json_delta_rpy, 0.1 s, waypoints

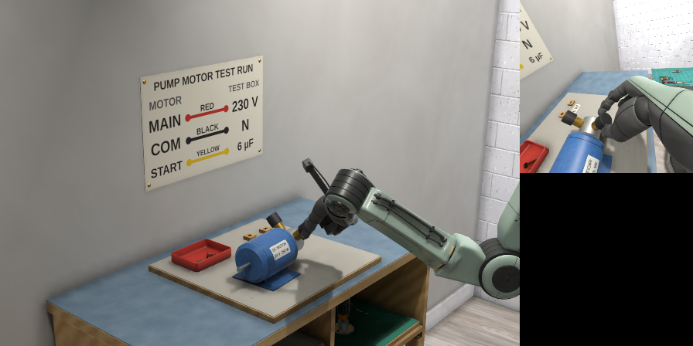R 626 16 119, 70 -14 -70, -25 -97 -6, 5, tips 8 39 149, 33 72 150, 8 54 84, -14 50 75. Base. Camera 37 1484 751, 42 -86 -30, -90 -44 0

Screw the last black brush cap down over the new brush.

{"arm": {"position": {"x": -0.1, "y": 0.5, "z": 0.1}, "rotation": {"roll": -0.3, "pitch": -0.1, "yaw": 0.3}, "grip": 0.00, "thumb": {"thumb_x": 14.5, "thumb_y": 13.0, "thumb_z": -4.5}, "index": {"index_x": -6.8, "index_y": -12.6, "index_z": -6.0}, "middle": {"middle_x": 0.0, "middle_y": 0.0, "middle_z": -0.4}, "ring": {"ring_x": 0.0, "ring_y": 0.0, "ring_z": -0.8}}, "base": {"forward": -0.4, "left": 0.0, "turn_left": 0.0}}
